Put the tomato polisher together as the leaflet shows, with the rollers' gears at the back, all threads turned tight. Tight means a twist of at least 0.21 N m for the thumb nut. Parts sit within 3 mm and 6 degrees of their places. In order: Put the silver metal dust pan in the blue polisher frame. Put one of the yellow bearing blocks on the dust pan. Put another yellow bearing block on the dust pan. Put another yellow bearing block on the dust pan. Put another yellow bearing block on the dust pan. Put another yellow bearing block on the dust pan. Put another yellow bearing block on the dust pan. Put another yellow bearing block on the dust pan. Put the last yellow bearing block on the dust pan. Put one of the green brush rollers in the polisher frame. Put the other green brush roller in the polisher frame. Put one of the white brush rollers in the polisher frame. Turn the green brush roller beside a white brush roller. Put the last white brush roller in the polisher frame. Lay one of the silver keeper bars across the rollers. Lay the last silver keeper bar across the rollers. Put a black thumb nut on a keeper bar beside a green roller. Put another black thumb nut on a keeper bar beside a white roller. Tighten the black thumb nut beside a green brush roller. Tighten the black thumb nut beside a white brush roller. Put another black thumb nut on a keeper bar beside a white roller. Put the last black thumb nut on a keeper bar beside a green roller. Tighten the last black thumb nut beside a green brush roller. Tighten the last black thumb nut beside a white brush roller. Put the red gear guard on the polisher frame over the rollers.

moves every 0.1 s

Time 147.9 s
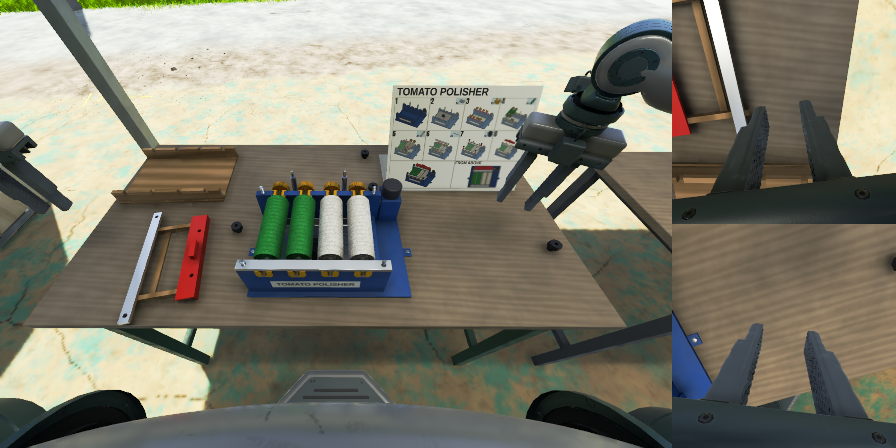C553 R590597341500600500589500454043e652541284 L349598335500600499402500480032e331545253 E500552

hold
hold
B500494500
B500482500
B499468500
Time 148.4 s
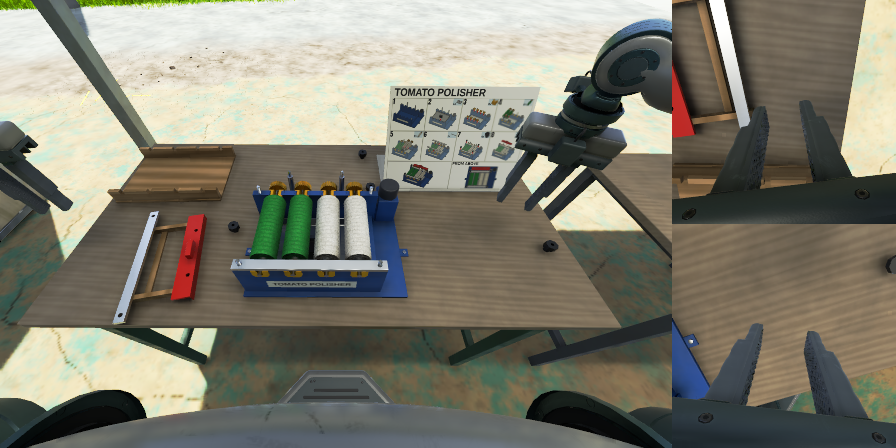C553 R591597341501600500589499454043e652541284 L350599335501600499402501480032e331545253 E500552

L506495499 B499456499
B499447499
B499442499
B499441500
B500444500
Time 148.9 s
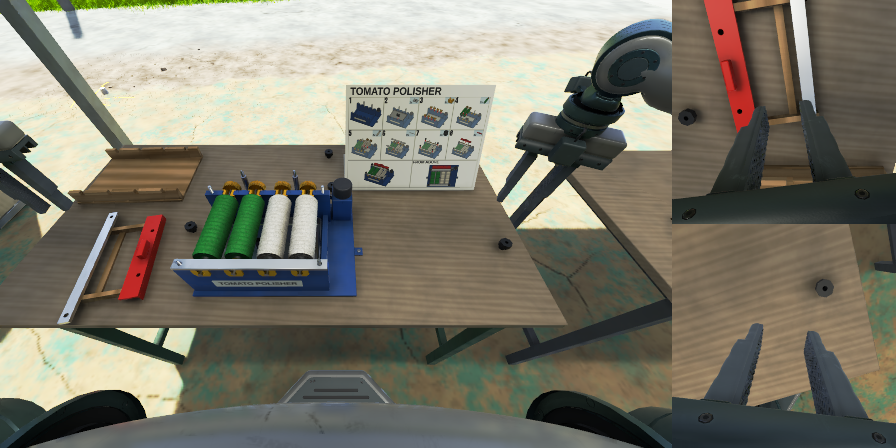C553 R590598341500600500589500454043e648541284 L349597335500600499402500480032e327545254 E500552

B500450500
B500460499
B499473499
B500487499
hold
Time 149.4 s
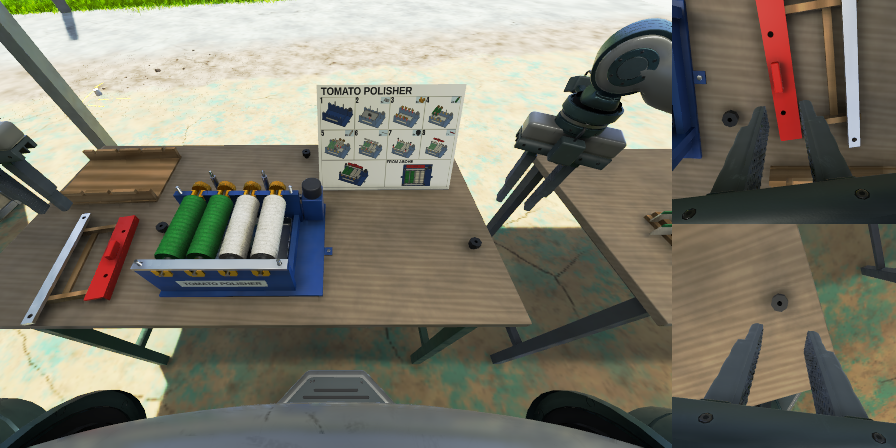C553 R589598341499600500589501454043e650541284 L348597335500600499402500480032e329545253 E500552

hold
hold
hold
hold
hold
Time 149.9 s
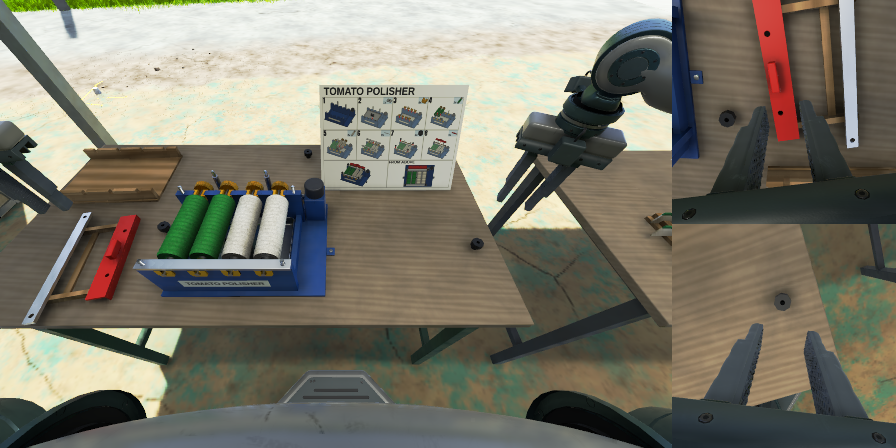C553 R590598341500600500589500454043e652541284 L349598335500600499402500480032e331545253 E500552

hold
hold
R500505499500500500506 L495505498503500501508
R500513499 L488511496507500501500
R500528499 L477523493513500503500
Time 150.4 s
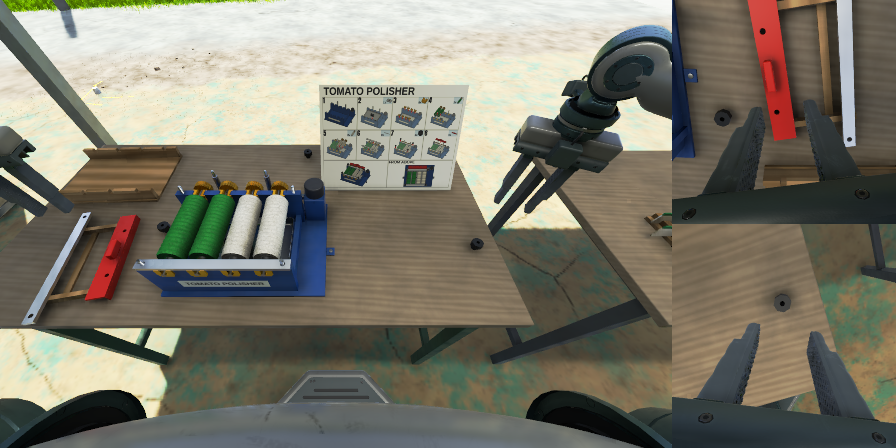C553 R590600341500600500589500454049e652542284 L347600334499600503402500480040e330546251 E500552

R499541500 L467533490518500503500
R499552500 L460540488522500504500
R499557500 L456543487525500505500
R499558501e499519504 L456543488526500505500e505527427
R499555501501499500500e499517506 L458541488525500505500e509526432
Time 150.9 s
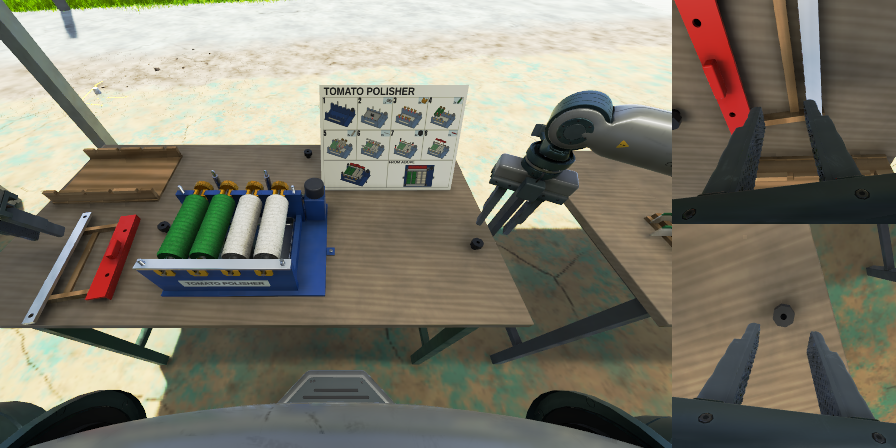C553 R589621342500600500589500454049e652549285 L330617330493594534402500480040e330555226 E500552

R500545501 L465533490520500504500
R500532500 L475524492515500504500
R500518499 L485513495509500502500
R501508499500500500500
hold
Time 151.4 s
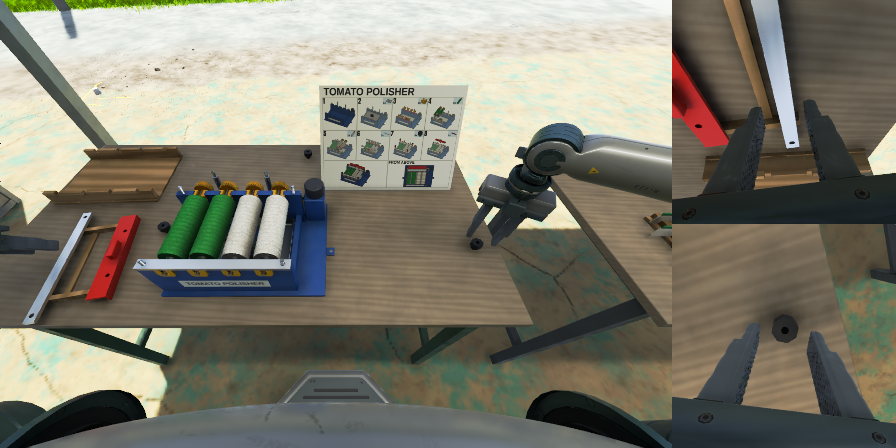C553 R589632342500600500589500455049e652554286 L322625328490587549402500480040e333561211 E500552

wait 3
L501499499
R501500500
R502500500
hold
hold
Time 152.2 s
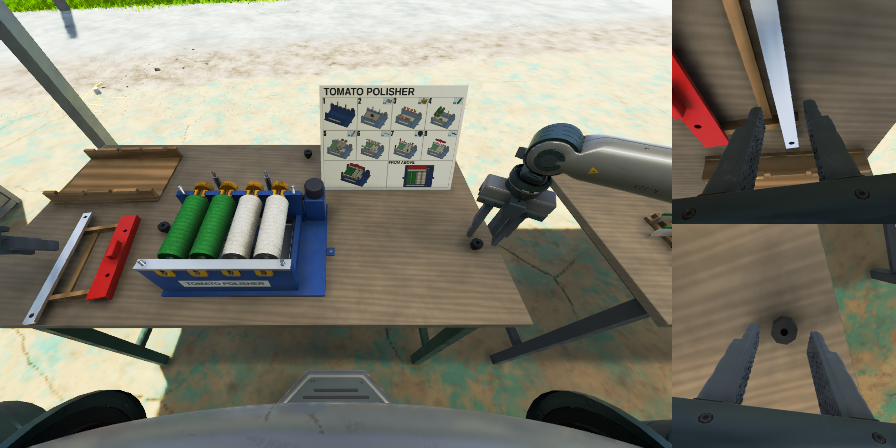C553 R589632343500600500589500455049e652554286 L322625328490587549402500480040e333562210 E500552

hold
hold
L501505499
L501513499
L501522499
L501527500
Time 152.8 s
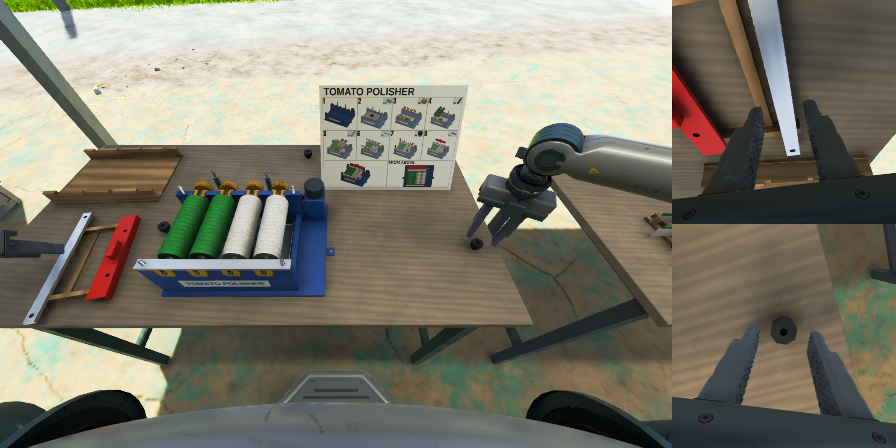C553 R590632343500600500589500455049e652554286 L322630328490587549402500480040e333561211 E500552

L502527499e499501505
L501523499
L501514499
hold
hold
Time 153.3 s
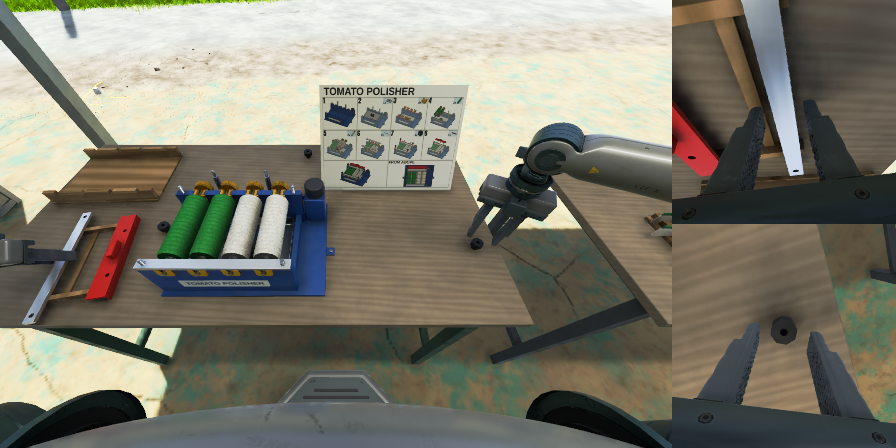C553 R590632343500600500589500455049e652554286 L322637328490587549402500480040e332561212 E500552

hold
hold
R500507499500502500500 L500499499500500500460
R500515499500504500500
R500521498500505500500
R501522498500505500500 L501498499
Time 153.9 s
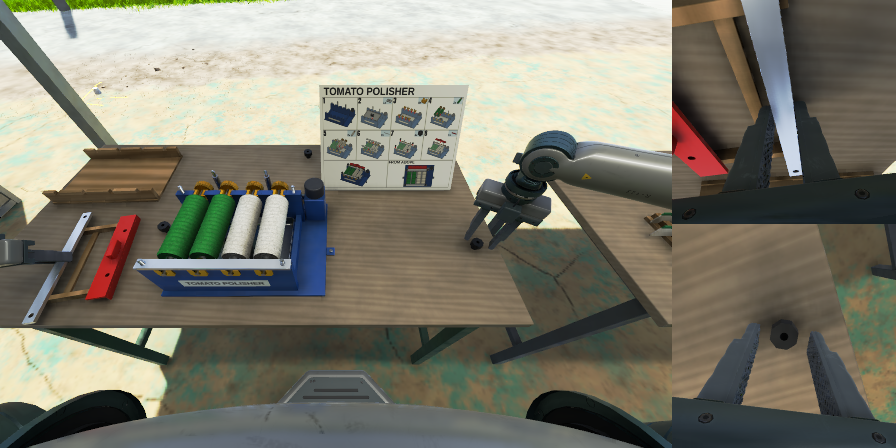C553 R589637342500600500587500452049e651555286 L322637328490587549402500480021e332561212 E500552

R501516499 L503492500500499500500
R500509499 L508483501500497500500
L520470506499493499500
L534459510497488498500
L547450514496484498500e494493532
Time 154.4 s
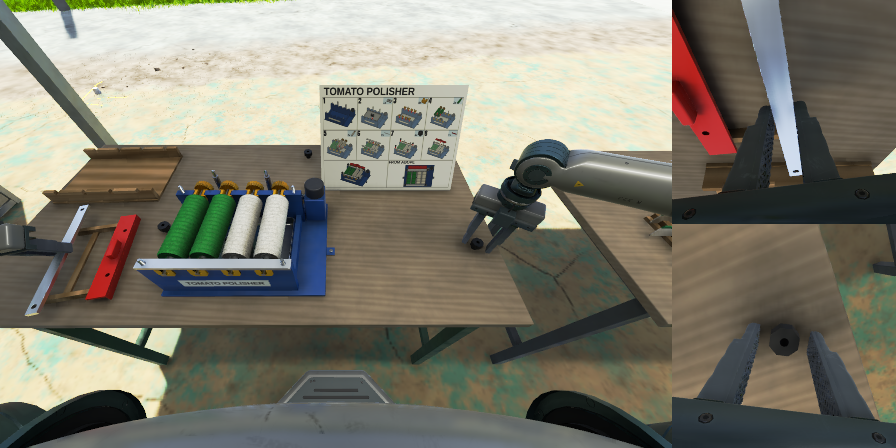C553 R589640342500600500586500450049e651557287 L329628331487588546404501471021e332560214 E500552

L554445517496481498500
L559445518496479498500
R501499499 L562447518496478497500
L567454520496476498500
L571462521496475498500
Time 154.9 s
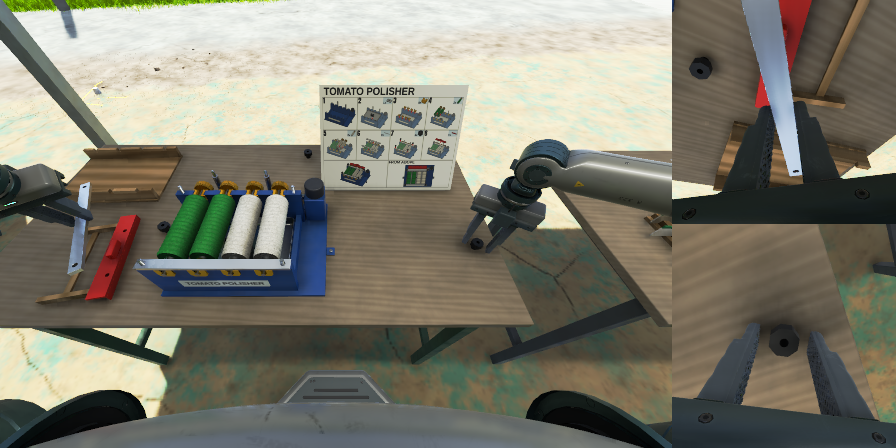C553 R589640342500600500586500450049e651557286 L353608339478591535418502443021e329553236 E500552

L575473522497473499500
L577482523497472500500e524459605
L579489523498472501500e536461609
L579494523499471502500e547462608
L579497522500471502500
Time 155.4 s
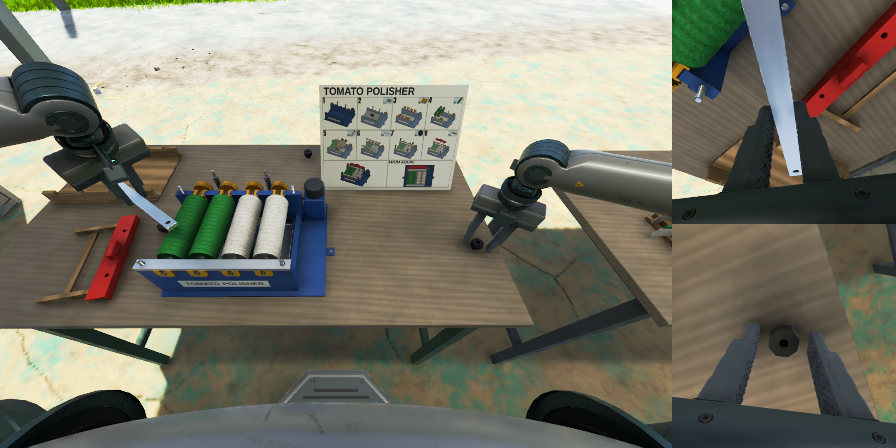C553 R589640342500600500586500450049e651557286 L384602348466592521446499416021e339537277 E500552

L580498522500471503500
L580498523501471504500
L580498523502472505500e584474585
L579499523503473505500e593465574
L574498521504474506500e592467561
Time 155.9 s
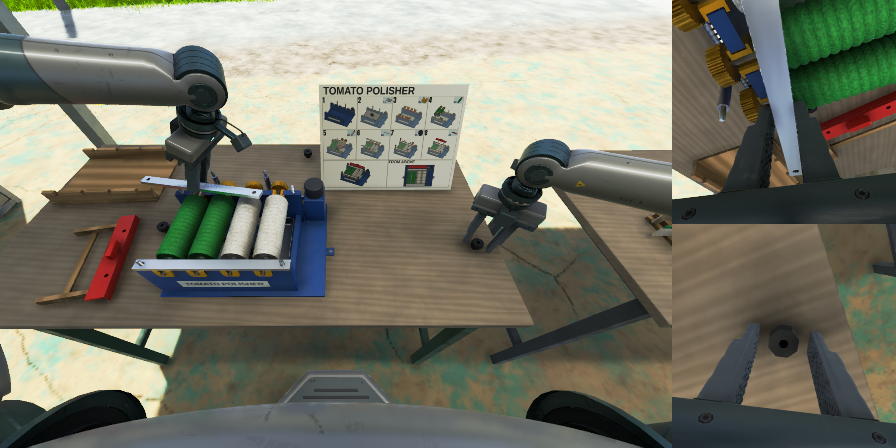C553 R589640342500600500586500450049e651557285 L416602358455589506483497402021e368526314 E500552

L561501517504478505500e577481546
L545505512503484504500e558496533
L526509507502491502500e535504520
L511509503
L503506501
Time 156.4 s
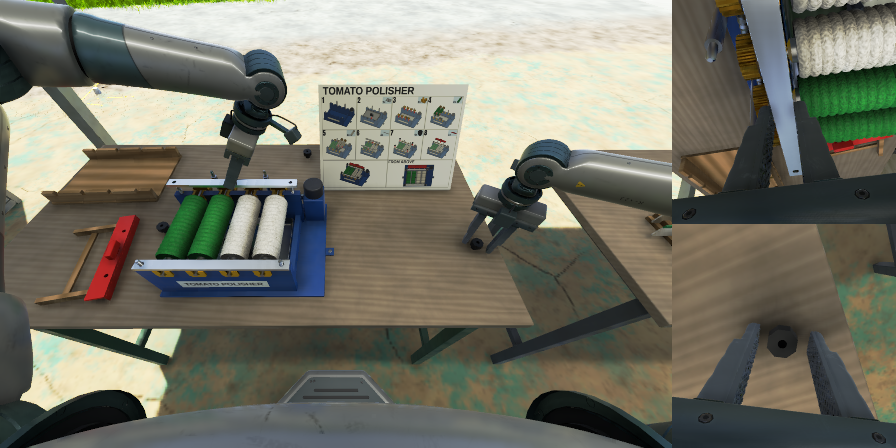C553 R589640342500600500586500450049e651557285 L430605363450586499501500400021e390522327 E500552

hold
L500501499
hold
hold
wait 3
R498499499 L498499498
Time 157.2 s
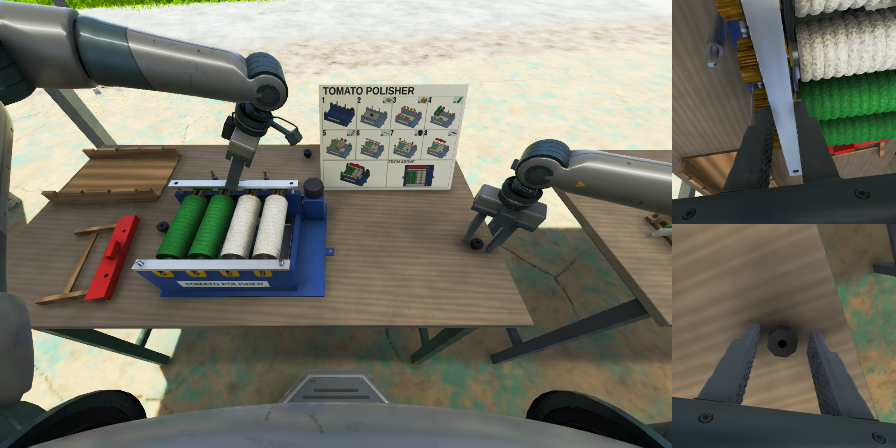C553 R589640342500600500586500450049e651557285 L431605363450587500501500400021e390523328 E500552

L497499498
hold
L498499499
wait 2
L500499499
L501500499
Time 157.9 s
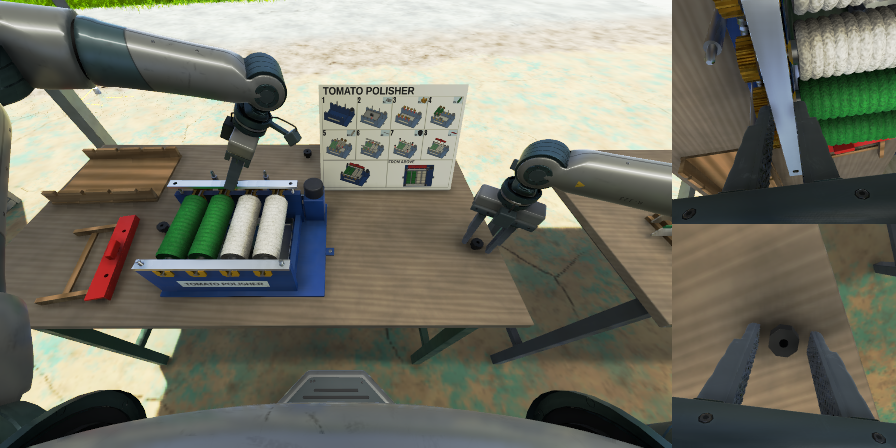C553 R589640342500600500586500450049e651557286 L430606363450587500501500400021e390523328 E500552

L501503499
L500506499
L499509499
L499512499
L499513499
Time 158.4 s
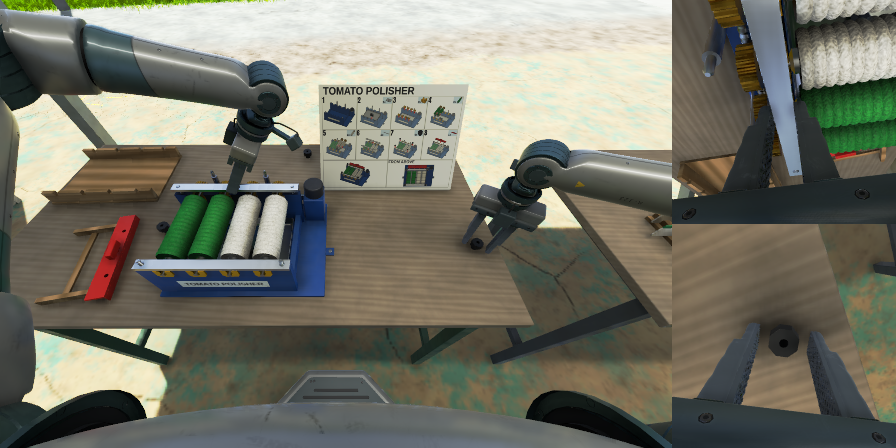C553 R589640342500600500586500450049e651557286 L430609363450587500501500400021e390525328 E500552

L499512499
L499508499
hold
hold
hold
L499501499500499500511
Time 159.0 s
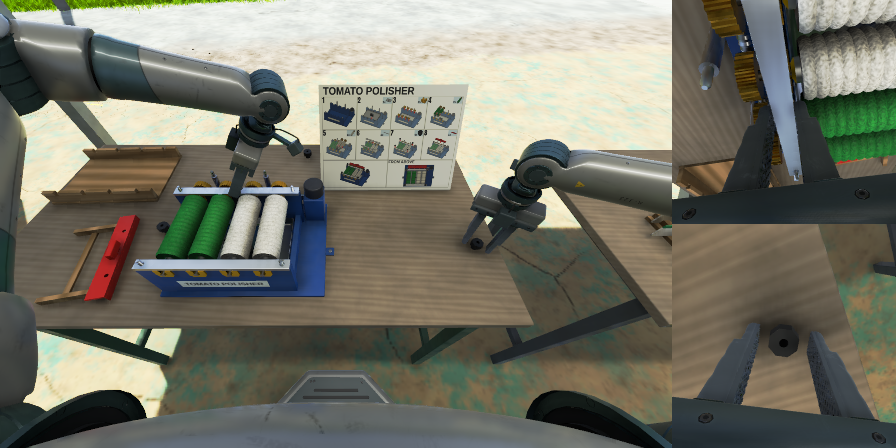C553 R589640342500600500586500450049e651557286 L430612363450587500501500400021e390527329 E500552

hold
L499500499
L499499499500500500500
L499494499
L499487499
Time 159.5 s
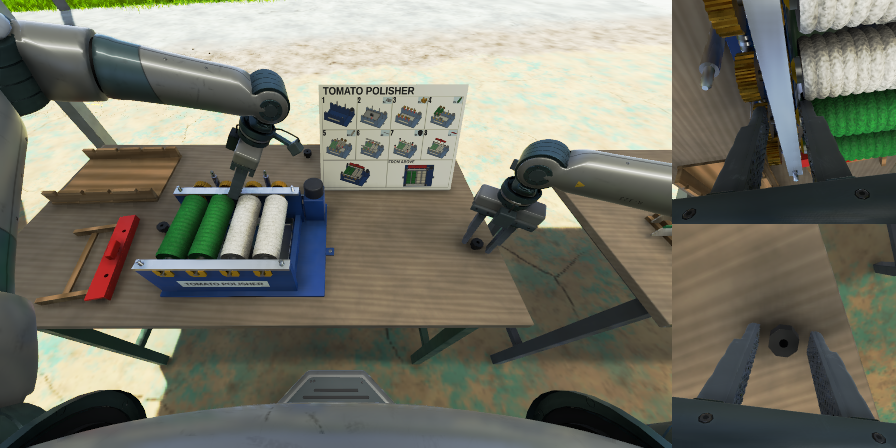C553 R589640342500600500586500450049e651557286 L430611363450587499502500400032e391527329 E500552

L502474504502499498500
L505460511504496496500e501478494
R499498499 L513458526509491492500
L523469545515485486500
L531489561519480481500
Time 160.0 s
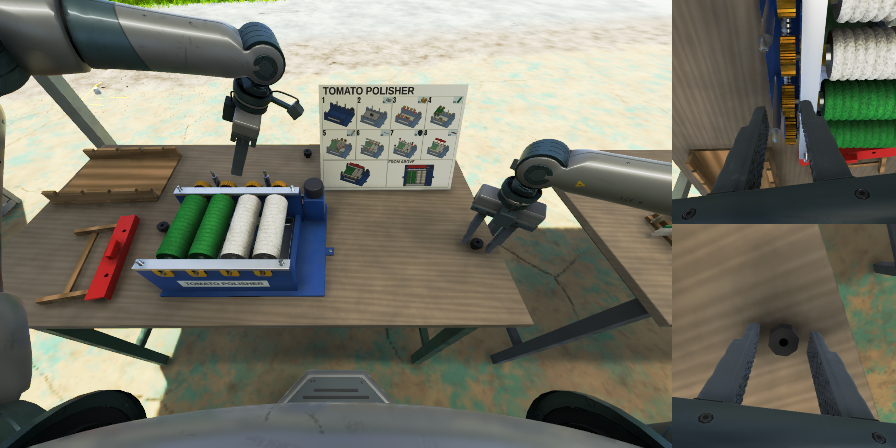C553 R589640342500600500586500450049e651557286 L435598373459591504513510401032e391520328 E500552

L535507571521477477500e510517510
L536521575521475475500e512526513
L536530575520474474500
L536536573519475474500
L535541571517475474500
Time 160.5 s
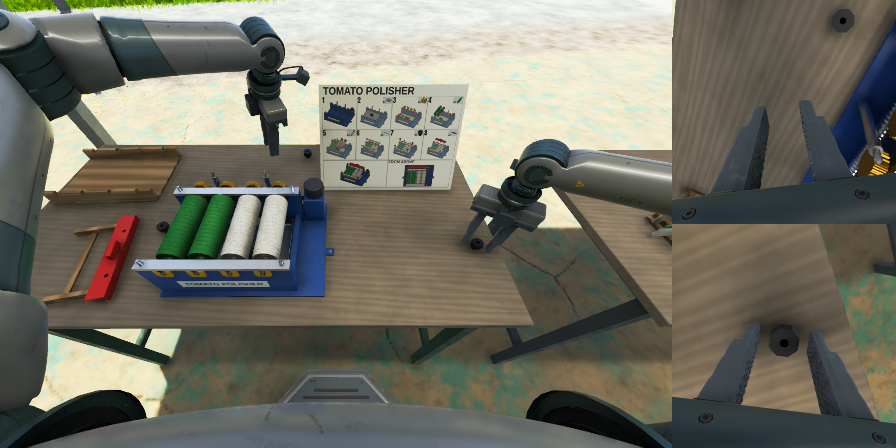C553 R589640342500600500586500450049e651557286 L450608403487597520552524418032e395530332 E500552

R499499499 L535543570515476473500e518548514
L534544570513476472500e523550514
L534543568512477472500e525551512
L532541565510478472500e530551511
L527535555508481476500e530548508
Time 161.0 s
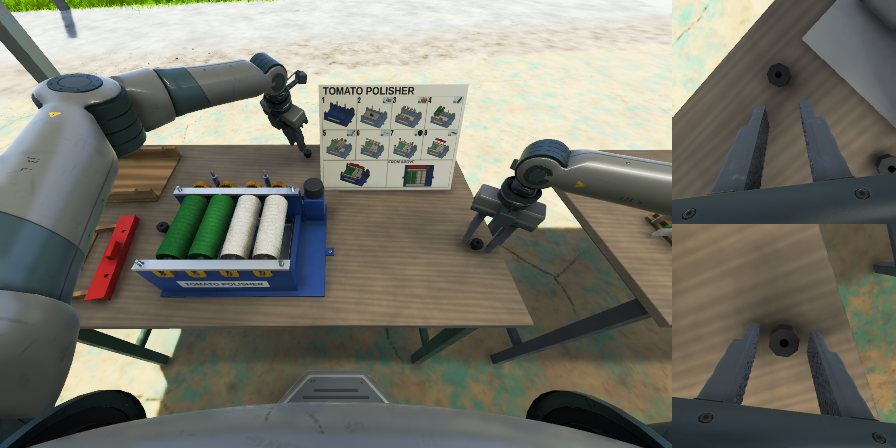C553 R589640342500600500586500450049e651557285 L464625430514593535582509443032e404549337 E500552

L520527541506485481500e526537506
L512517526505491488500e518527503
L505509513503495493500e511515502
L502503505e507508501
hold
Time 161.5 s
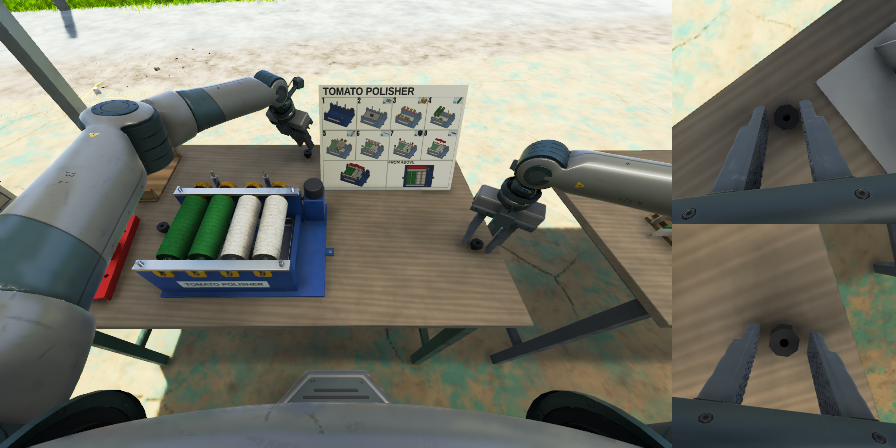C553 R589640342500600500586500450049e651557285 L468631439522589540588500452032e411558339 E500552

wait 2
L499499499
hold
L499503499501500500516
L499510499
L500517499500499500500
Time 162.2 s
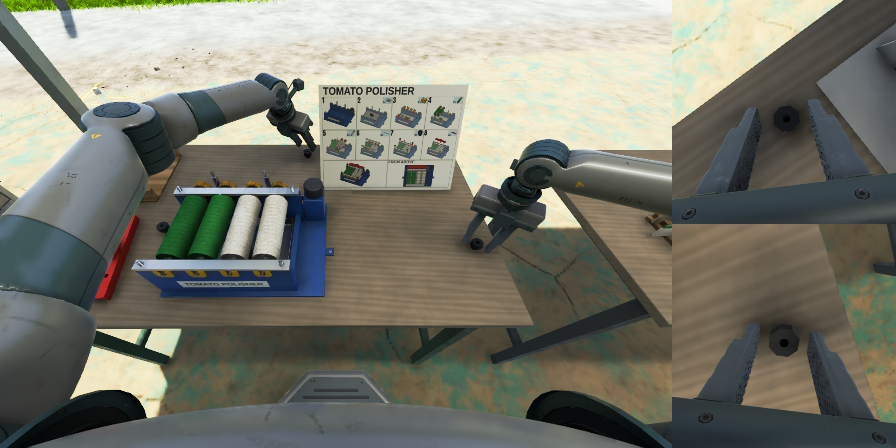C553 R589640342500600500586500450049e651557286 L468633440522588541588500452048e411559339 E500552

L500521499
L501519499
L500512498
hold
hold
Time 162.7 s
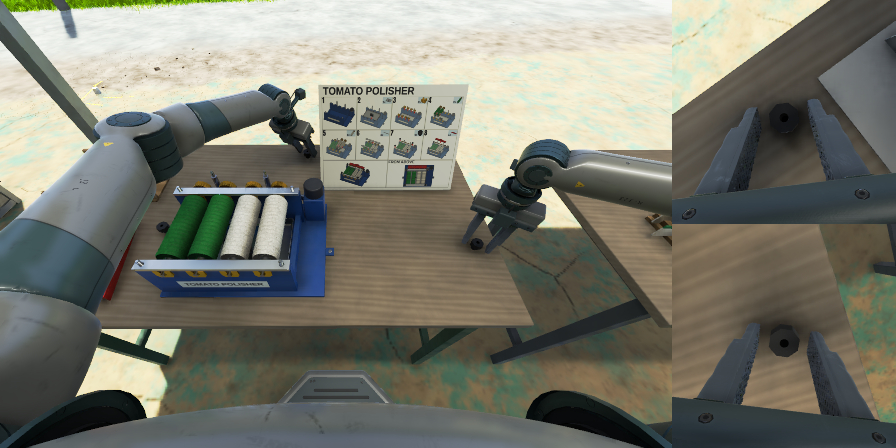C553 R589640342500600500586500450049e651557285 L469639440522588541588500453048e412563339 E500552

hold
hold
R499499499500500500460 L499499499500500500460
R499499499500500500460 L499499499500500500460
R499499499500500500460 L500499499500500500470
hold
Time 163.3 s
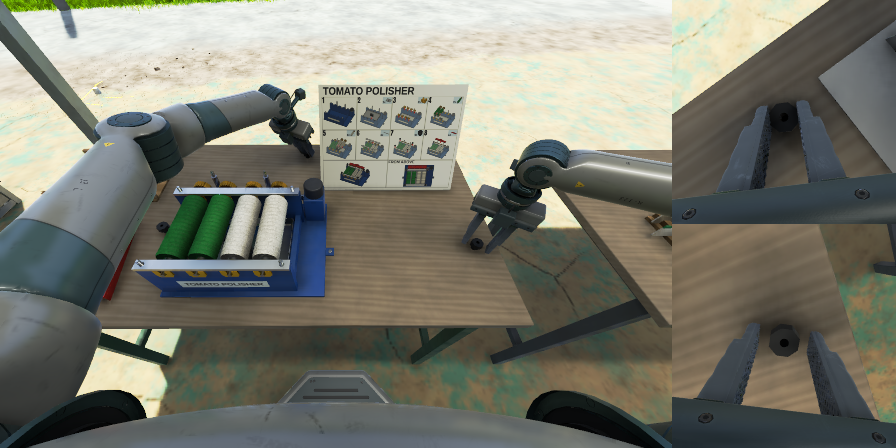C553 R589640342500600500586500450049e651557285 L468639440522589541588500453026e413563339 E500552

hold
R499499499501500500460 L499499498
hold
hold
hold
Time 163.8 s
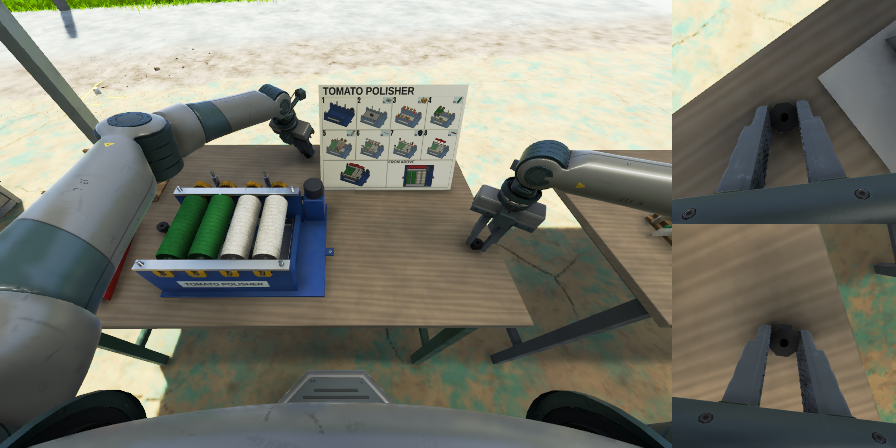C553 R589640342500600500586500450027e651557285 L469639440522589541588500453026e412563339 E500552

hold
R497495500 L498495497
R494489500500498500500 L495489495
R482481502500494500500 L487480487501499500500
R464476505500487500500e483492530 L475472475
R447472509500482499500e475488544 L464467463500498500500
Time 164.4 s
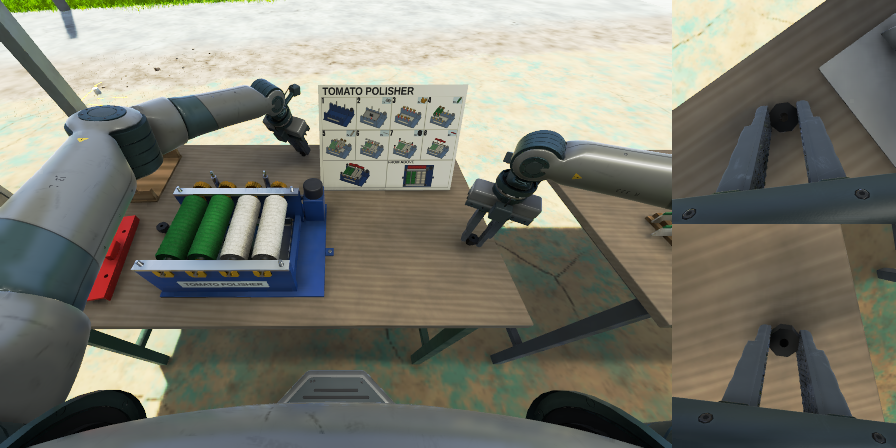C553 R582635343500600500590501457027e649556288 L464633435521588542589501454026e405560337 E500552

R437470511500478499500 L457464456
R433469511500476499500 L455464452499498499500e436473474
R431468512500476500500 L455463451
R431468511500476501500 L455462450499498500500
R431469511499476501500 L454462450
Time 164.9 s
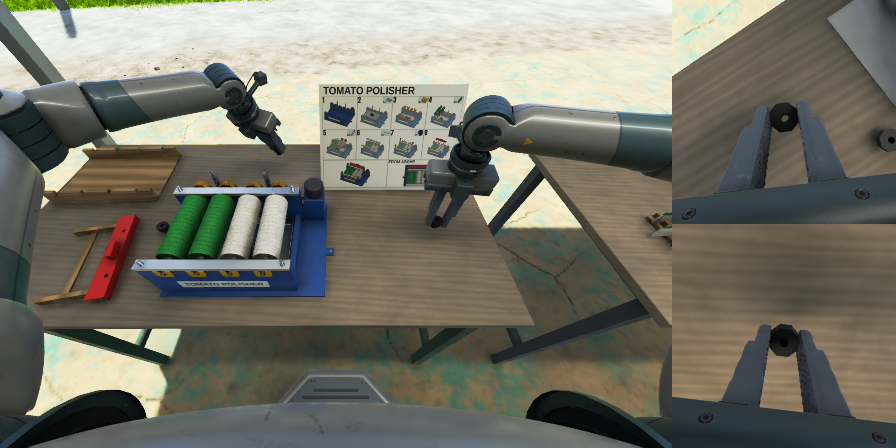C553 R555622348500600500599500489027e634550310 L447618417520588543590500457026e379549325 E500552

R431469511500475500500e447482548 L453462450499499500500
R431469512500475500500 L453462450499499500500
R431469512500475500500 L453463450499498500500
R431469512500476500500 L454464450
R430470512500475501500 L453468449499498500500e458487452
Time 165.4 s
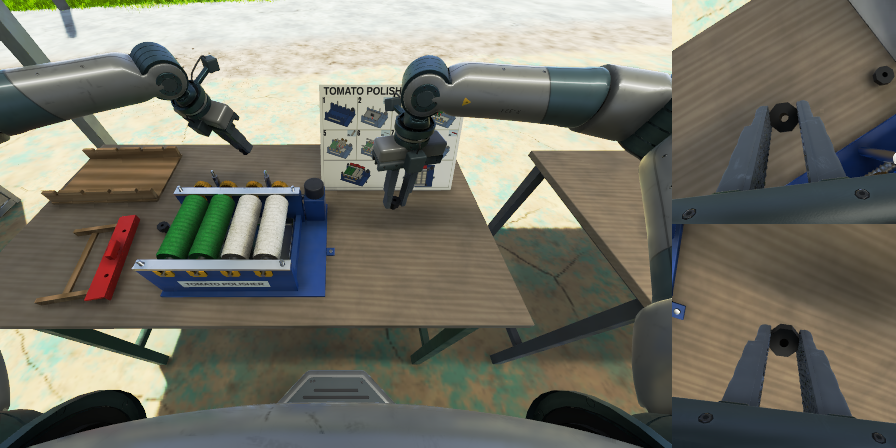C553 R527610353501600499597500523027e611543328 L428604397519588543591500459026e359542308 E500552

R430472511501475501500 L452471448499498500500
R429475512501475501500 L451476447499498500500
R429478512501475501500 L450481446499498500500
R428482512500474500500e428490521 L449487445499498500500
R428487512500474500500e427492517 L449492444499498500500
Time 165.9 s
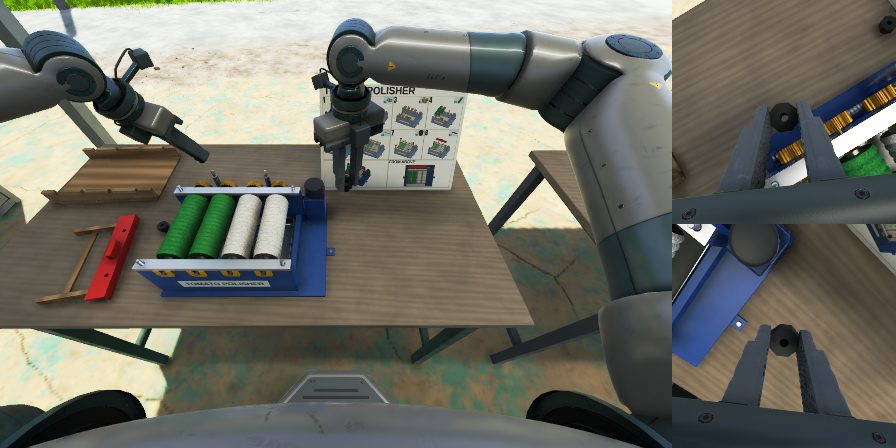C553 R498601358500600499583500556027e584538339 L408596376518588544592500462026e342540284 E500552

R428492512501474500500 L454501450
R428496512501474501500 L465513460
R434500512501476501500 L478520474
R445505510501480501500 L489520486
R462508507501486501500 L497514494
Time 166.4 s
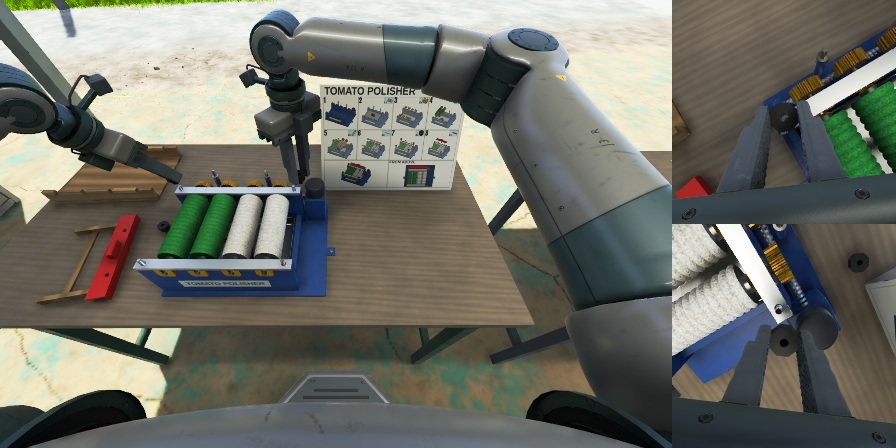C553 R472601363501600499560500580027e556537342 L397601363518588543593500462026e335545266 E500552

R479510504501492501500 L500506498500499500500
R492508501
R499505500
hold
hold
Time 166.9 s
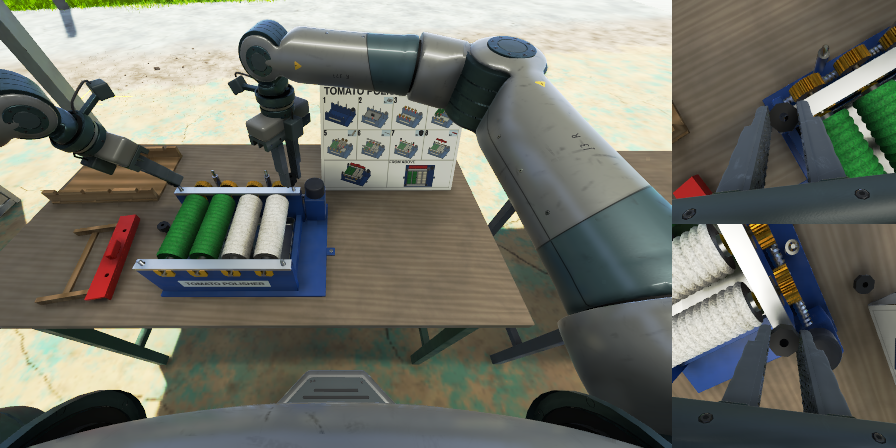C553 R468603364500600500556500583027e551539342 L397602363518588543593500463026e334545266 E500552

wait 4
L502498499
R503499498 L503498499
hold
L503498499
hold
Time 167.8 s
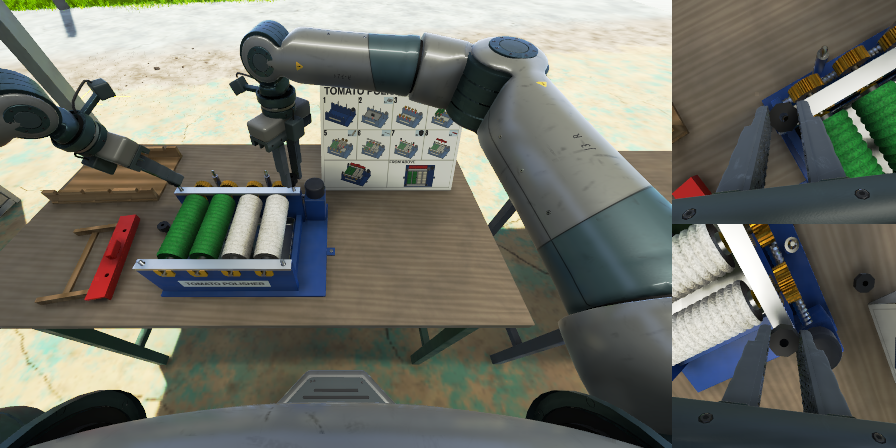C553 R468604363500600500556500583027e551539342 L397602363518588543593499463026e334545266 E500552

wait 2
R501500499 L501499499500500501500
L502500498
R501503499 L502502498
R501504499 L502504498
R501506499 L501506499
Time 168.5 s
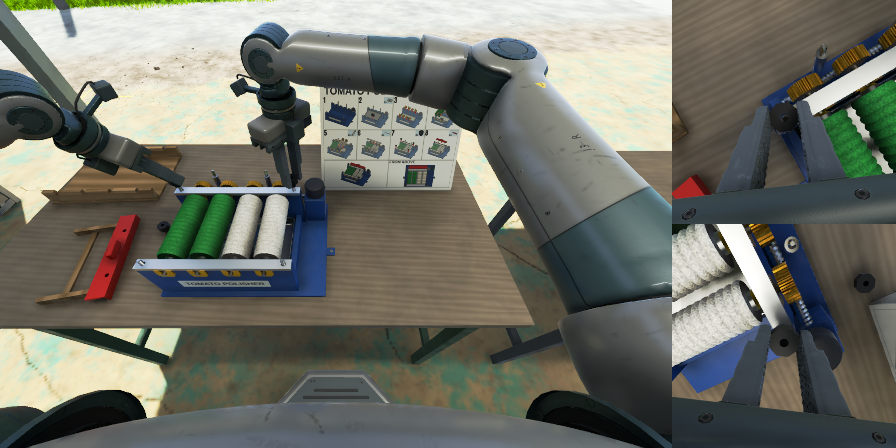C553 R468605363500600500556500583027e551540343 L398603363517589543593500463026e335545266 E500552

R501506499 L501506499
R501507499 L501506499
R501506499 L501505499
R501504499500500500500
R501502499
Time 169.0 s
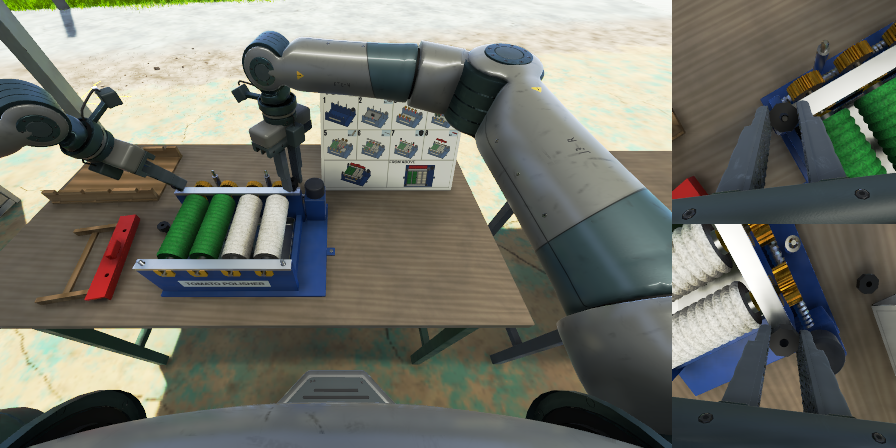C553 R468607363500600500556500583027e551541343 L398606363517589543593500463027e335546266 E500552

hold
hold
L501500499500500500513
hold
hold
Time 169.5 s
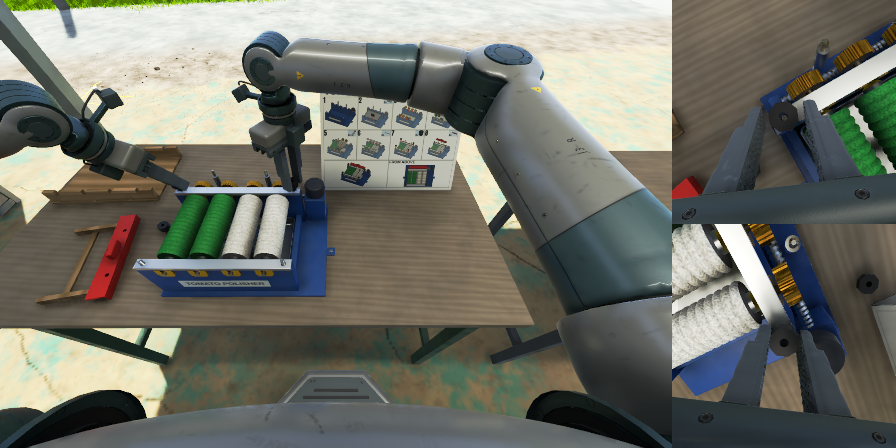C553 R468607364500600500556500583027e551541343 L398606363517589543593500463039e335546267 E500552

L501498499
L501498499499498500500
L501498499498494498500
L501499499495486495500
L501500499491476491500e506494514
L501500499487467489500
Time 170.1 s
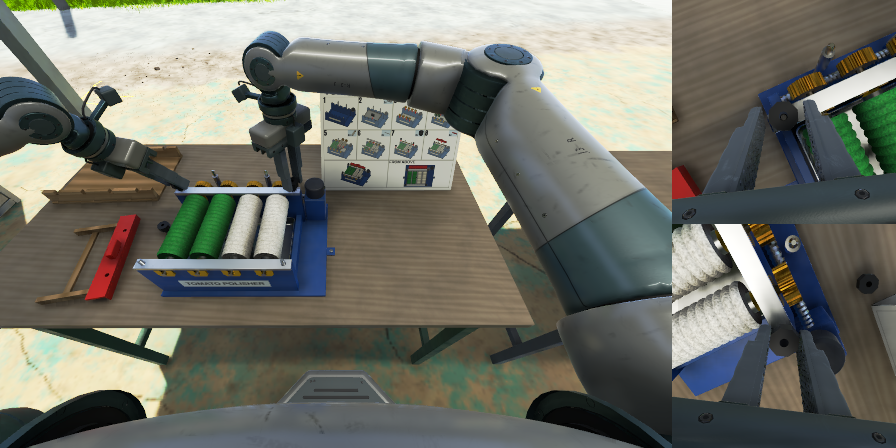C553 R468607364500600500556500583027e551541343 L398606363516590541597494476039e335546268 E500552

L501500500485460487500
L501500499484456487500
L501500499484454488500
L501500498485452489500
L501499499485452490500e509493520
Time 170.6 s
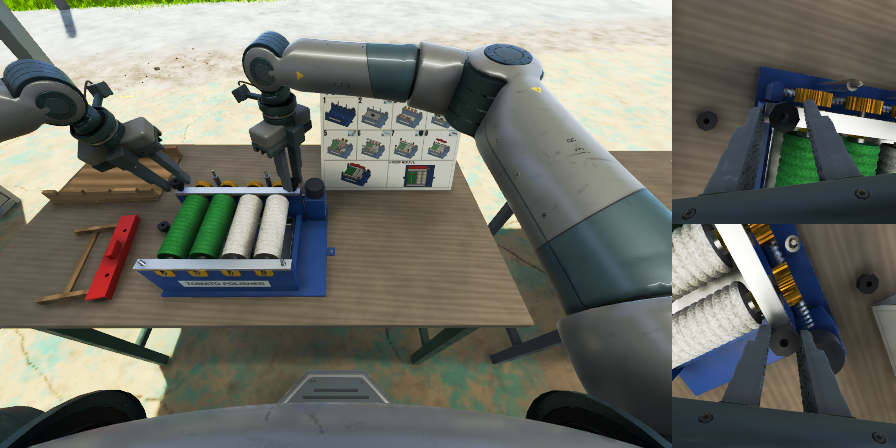C553 R468607363500600500556500583027e551541343 L398607363511595529590478537039e338543276 E500552

L501499498486451491500
L500499499486451492500
L500499498487450494500
L501499499487450495500
L501499499488450497500e512492521
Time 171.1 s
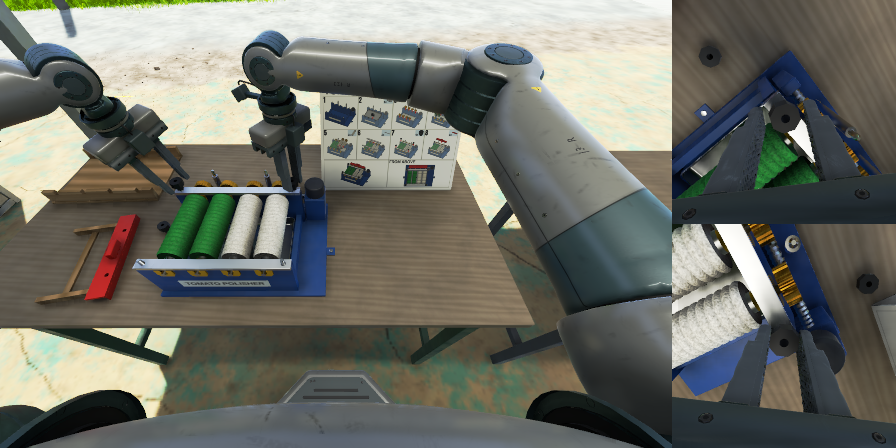C553 R468607363500600500556500583027e551541343 L397607363506599516542483589039e342541284 E500552

L501499499488450498500
L500499498489451499500
L500499498490453501500
L501499498492460501500
L501499499494469502500
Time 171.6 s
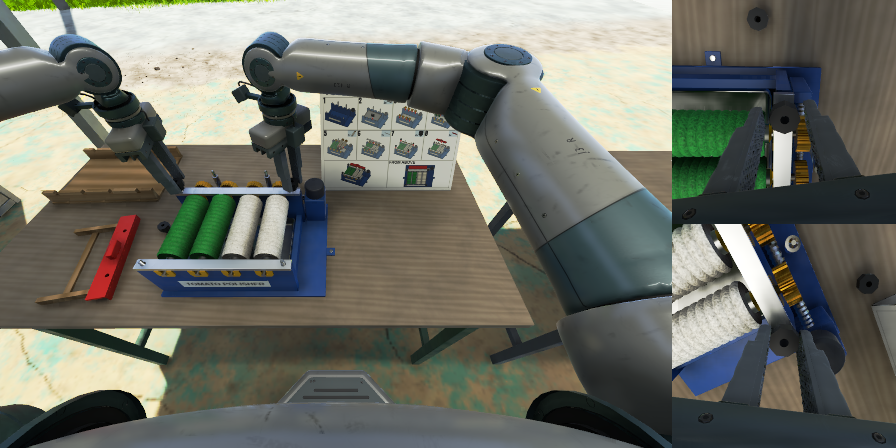C553 R468607363500600500556500583027e551541343 L397607363501600503477497597039e346539291 E500552

L501499499496480501500
L501499499
hold
hold
hold
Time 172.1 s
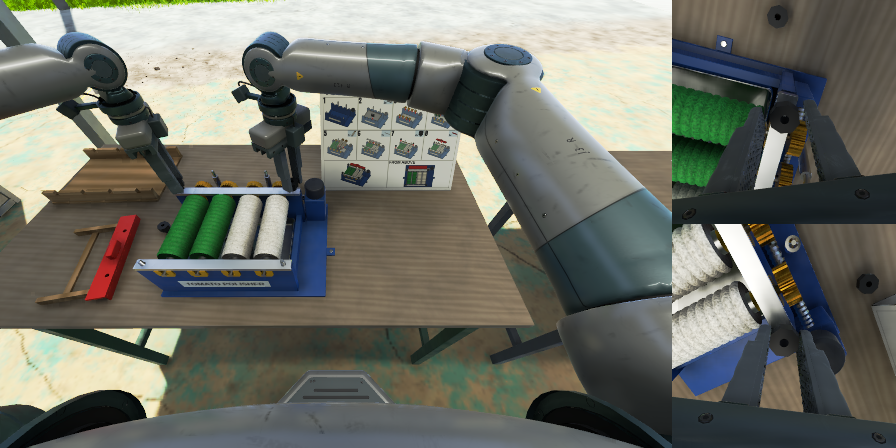C553 R468607363500600500556500583027e551541343 L397607362501600500460500592039e348539293 E500552

hold
R501502499500523500500 L501499499500524500460e501498501
R501502499500547500500 L501499499500547500500
R501502499500565500500 L501499499500565500500
R501501499500572500500 L501499499500572500500e501502502
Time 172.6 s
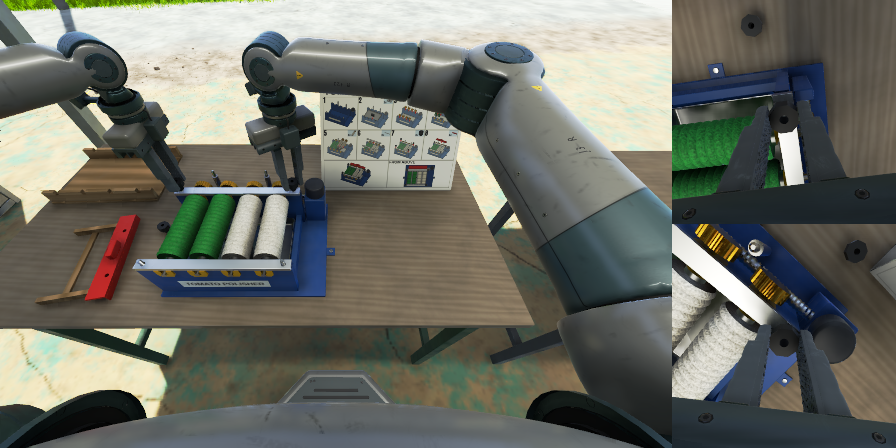C553 R468607363500600500588500547027e551541343 L397607363500600500508500600027e348538293 E500552

R501501499500575500500 L501499499500575500500
R501501499500576500500 L501499499500576500500
R501501499501577500500 L501499499500576500500e501502502
R502501500500577500500 L501499498500576500500
R502501500500576500500e498492499 L501499498500576500500
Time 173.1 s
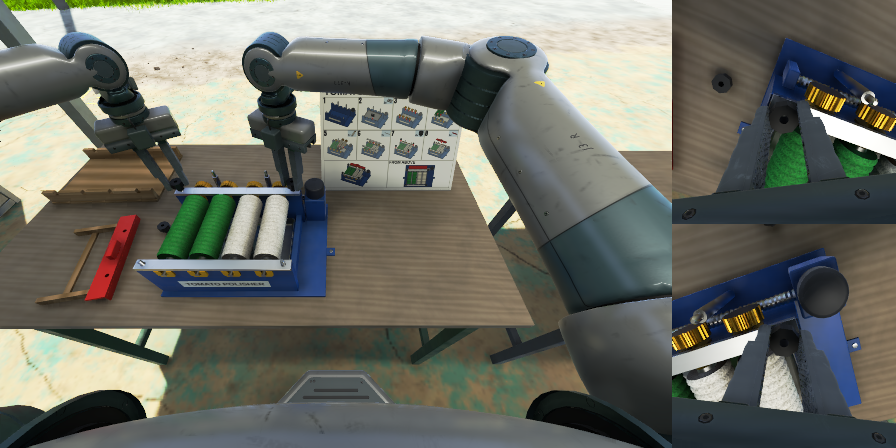C553 R468607363500600500585500447027e551539342 L397607362500600500591500541027e348539293 E500552

R502500500500576499500 L501499498500576500500
R502500500500576499500 L501499498500576500500e500501500
R502500500500577500500 L501499498500576500500
R502500500500577500500 L501499498500576500500
R502500500500576499500 L501499498500576500500
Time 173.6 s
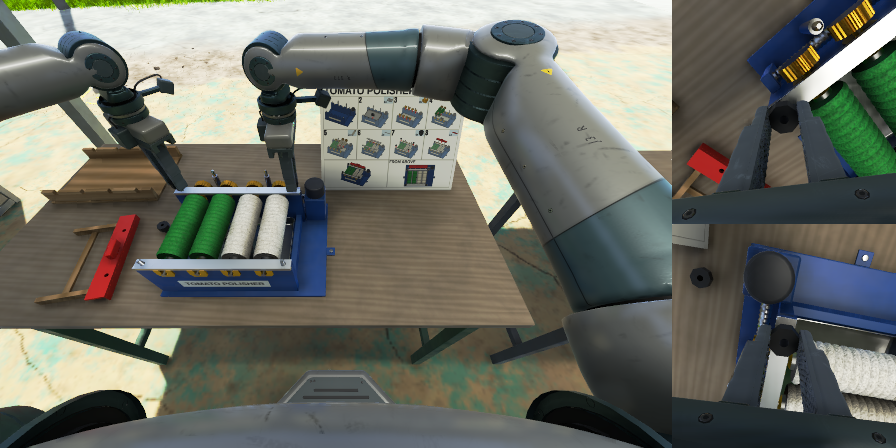C553 R468607363500600500495500400027e551535342 L397607362500600500581500441027e348540293 E500552

R503500500500576499500 L501499498500576500500e500504501
R503500500500576500500 L501499498500576500500
R503500499500576500500 L501499498500576500500e501502502
R503500499500576500500 L501499499500576500500
R503500499500577500500 L501499499500576500500
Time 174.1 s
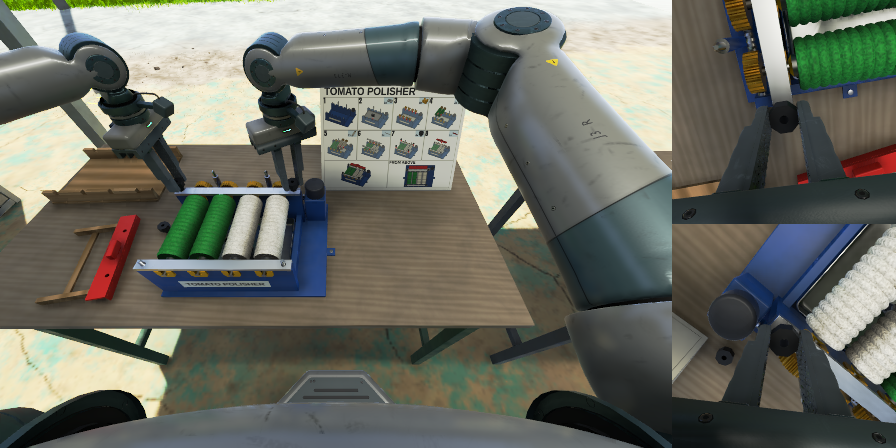C553 R468607363500600500411500455027e551532341 L398607362500600500487500401027e348541293 E500552

R503500499500577500500 L501499499500575500500e501503502
R502500499499576500500 L501499499500575500500
R502500499499576500500 L501499499500576500500e500500500
R502500499500576500500 L501499499500576500500
R502500499500576500500 L501499499500576500500
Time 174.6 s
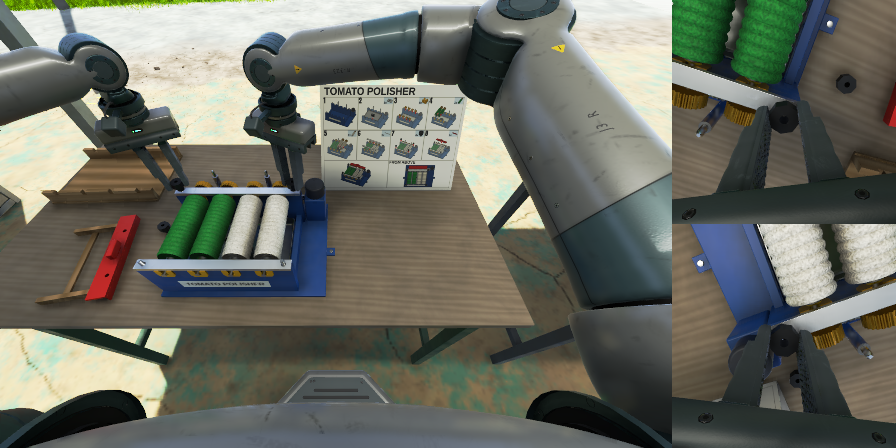C553 R468607364500600500417500556027e550528341 L397607362500600500407500462027e348542293 E500552

R502500499500576500500 L501499499500576500500
R502500499500572500500 L501499499500572500500e501503502
R502500499500552500500 L501499499500552500500
R502500499500530500500 L501499499500530500500
hold
